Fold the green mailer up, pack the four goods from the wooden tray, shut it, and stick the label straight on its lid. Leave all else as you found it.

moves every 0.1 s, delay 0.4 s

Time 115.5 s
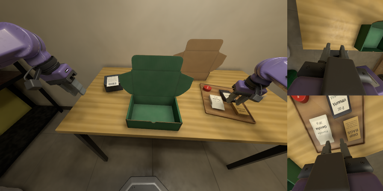C542 R623593339505599516593501464032e634560249 L432568329522596515597480491032e383532247 E499543

R500498497
hold
hold
hold
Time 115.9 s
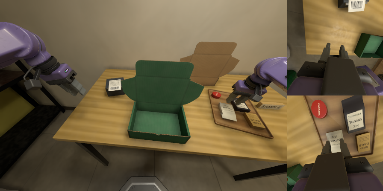C542 R623593339506599516593501464032e634559249 L432568329522596515597479491032e383532247 E499543

hold
E497500
E478502
E448506
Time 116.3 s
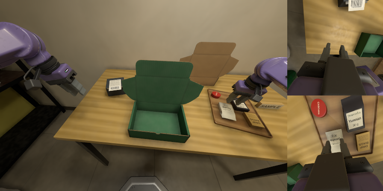C542 R623593339506599516593501464032e634560250 L432568329522596515597479491032e383532247 E499543

E415511
E395514
E395514
E418511
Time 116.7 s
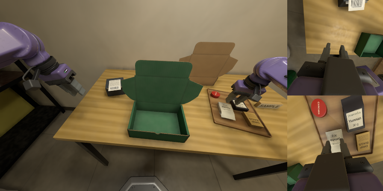C542 R621593341505598516594501466032e634560252 L431568328522596516598480492032e383532245 E498543

hold
hold
hold
hold
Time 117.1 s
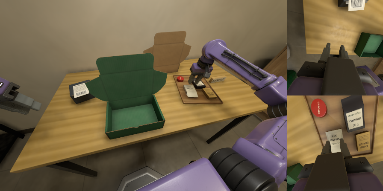C545 R573592377499598517600501502032e617559299 L400567296514596522594480528032e385531202 E477546

hold
hold
hold
R500513498500500500540
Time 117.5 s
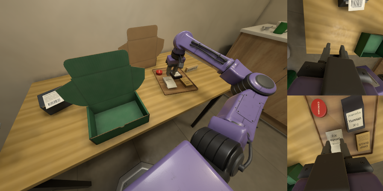C546 R547591387496598517598501519032e604558317 L390567278510596524588480543032e392530183 E467547

R500525496500499499540
R500534495500499499540
R500534497500499499513
R500530498
R500525499
R500517499
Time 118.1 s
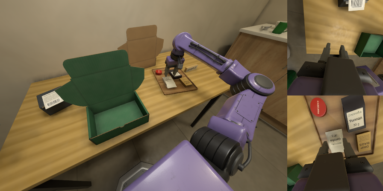C546 R547594387496599517598501519065e604560317 L390567278510596525588479543032e392530183 E467547

hold
hold
hold
R500500500
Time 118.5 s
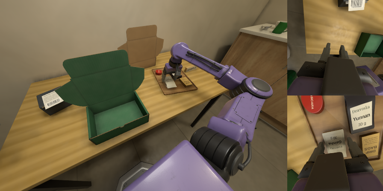C546 R547604386497599517598500520078e606563316 L390567278510596525588480543032e392530182 E467547

hold
R500500500500500500497
hold
R500500500500500500497
hold
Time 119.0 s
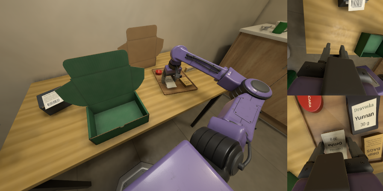C546 R547606386497599517598500520078e606564316 L390567278510596524588480543032e392530182 E467547

R500500500500500500497
hold
R500499500500500500497
hold
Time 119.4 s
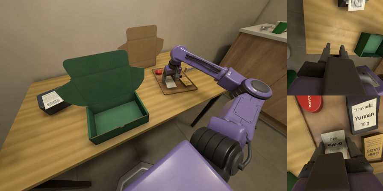C546 R547606386497599517598500520072e606564316 L390567278510596524588480543032e392530182 E467547

R500499500500500500497
R500500500
R500500500500500500497
hold
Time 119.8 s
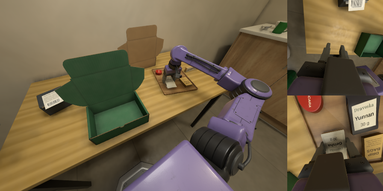C546 R547606386497599517598500520066e606564316 L390567278510596524588480543032e392530182 E467547

hold
R500500500500500500497
R499496499
R496475494
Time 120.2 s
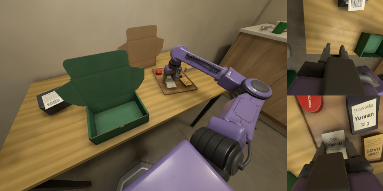C546 R547606386497599517598500520061e606564316 L390567278510596524588480543032e392530182 E467547

R490452486501499500497
R479440470501497500500e497487501
R468442453500494500500e497488501
R459454440500493500497
R453466432500492500500
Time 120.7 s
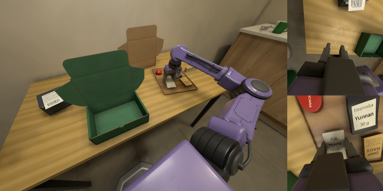C546 R547605385497599517598500520059e606564316 L390567278510596524588480543032e392530182 E467547

R450479428500492500500
R449489425499491500497
R448496423499491500496
R448500423499491500508e482469505
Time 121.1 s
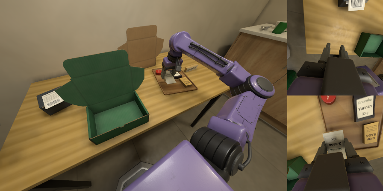C546 R539588374496598517597500524056e605560317 L390567278510596524588480543032e392530183 E467547

R447501423499491500508e476463506
R445501425499491500500e467457507
R438501435e453449508
R429500447499495501500e438445508
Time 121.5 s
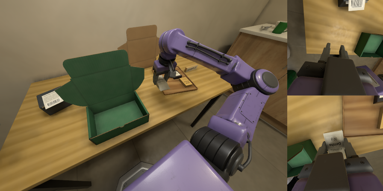C546 R523582352494598518595500533053e602553317 L390567278510596524588480543032e392530183 E467547

R419500461e424448509
R413499470499498501500e414455507
R409499476e409461500
R410502478
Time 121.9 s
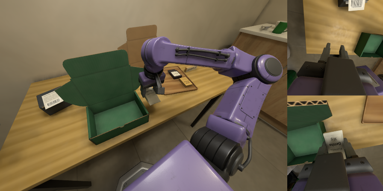C546 R507582330494598517591499541052e593540319 L390567278510596524588480543032e392530183 E467547

R419516481
R432533484
R455553490e448511508
R475564495e465519514
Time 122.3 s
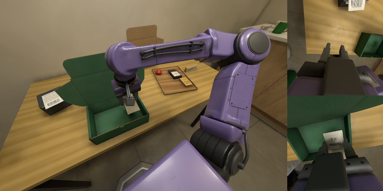C546 R482581319494598516590498543052e569525321 L390567278510596524588480543032e392530183 E467547

R490560498e480521515
R497548499
R499530499
hold
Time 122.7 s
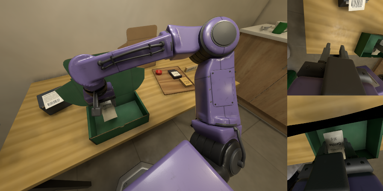C546 R459591314494598516590499543052e543522321 L390567278510596525588480543032e392530183 E467547

R500506500
hold
hold
hold
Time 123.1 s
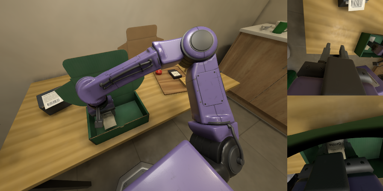C546 R457605314493598516590500543052e540526323 L390567278510596524588480543032e392530182 E467547

R500500500500500500519
hold
hold
hold
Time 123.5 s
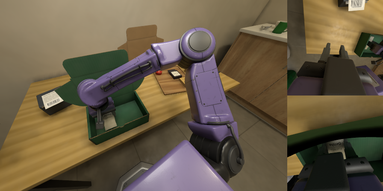C546 R457606314493598516590500543052e539526324 L390566278510596525588480543032e392530183 E467547

R501495499
R502473497
R505447493e516481488
R516429489e528476483
R530428487e540478484
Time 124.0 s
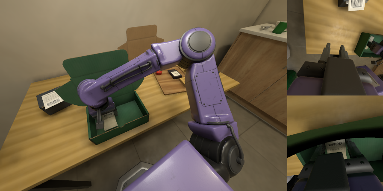C546 R457606314493598516590500543071e539527324 L390566278510596525588480543032e392530183 E467547

R551447498e558489491
R569470512e574504498
R581488524e586519503
R587497530e591532502
